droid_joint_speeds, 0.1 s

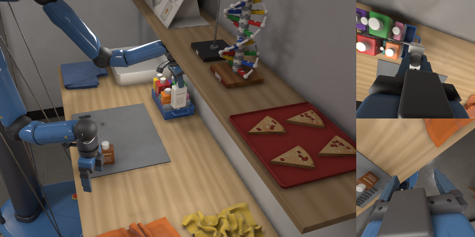R joints 13 4 110 0 -114 -13, 439 -298 195, 0 0 -100, 0 -100 0, 94. L joints 14 29 79 -5 -95 21, 631 379 230, 20 15 -97, 59 -81 0, 30. Torso joints 775. Base. Camera 869 -1129 1133, -12 80 -59, 98 18 4

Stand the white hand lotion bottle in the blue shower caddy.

[0.00, 0.00, 0.00, 0.00, 0.00, 0.00, 0.00, 0.26, 0.38, -0.63, 0.16, 0.25, -0.47, 1.00, 0.000, 0.000, 0.000, 0.00]
